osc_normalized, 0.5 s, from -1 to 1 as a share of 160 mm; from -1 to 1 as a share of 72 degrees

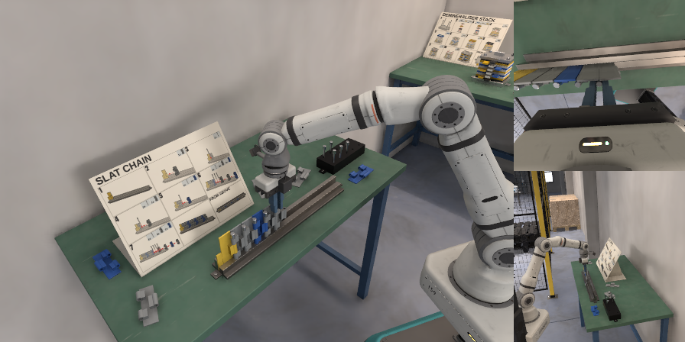R 536 -300 122, 1 0 -100, -90 -44 -1, 11. Base. Camera 766 409 782, -20 -79 -58, -96 29 -6

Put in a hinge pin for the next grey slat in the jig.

[0.016, -0.030, 0.055, 0.000, 0.000, 0.000, 1.00, 0.000, 0.000, 0.000]
